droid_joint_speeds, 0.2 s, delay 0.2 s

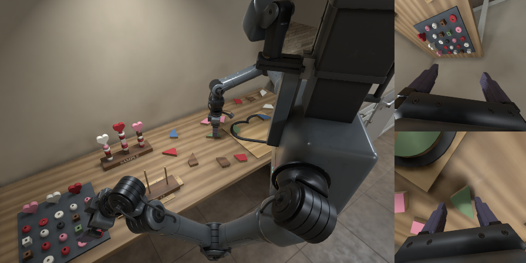R joints 89 78 -113 105 -67 -6 107, 378 -463 39, 0 0 -100, -16 99 0, 62. L joints 28 -5 18 121 -24 -103 21, 578 332 298, 70 11 -71, -27 95 -12, 94. Torso joints 549. Base. Camera 178 566 903, 22 -74 -64, -96 -28 -1

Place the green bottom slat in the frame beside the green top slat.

[0.00, -0.02, -0.03, -0.01, 0.03, 0.00, 0.01, 0.59, 0.00, 0.00, 0.01, 0.00, 0.00, 0.00, -0.01, 0.00, 0.002, 0.000, 0.000, 0.00]
